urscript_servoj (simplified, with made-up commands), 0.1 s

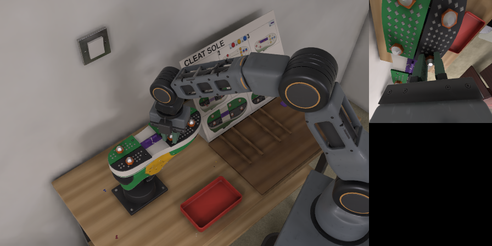R joints -7 29 92 0 59 -97, 545 57 228, 0 0 -100, -97 -24 0, 18. Torso joints 516. Camera 141 633 1118, 34 -54 -77, -85 -52 -1
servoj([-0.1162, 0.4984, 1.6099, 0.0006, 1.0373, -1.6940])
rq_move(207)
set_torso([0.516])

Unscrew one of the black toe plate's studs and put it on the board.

servoj([-0.1174, 0.4943, 1.6087, -0.0024, 1.0360, -2.1901])
rq_move(255)
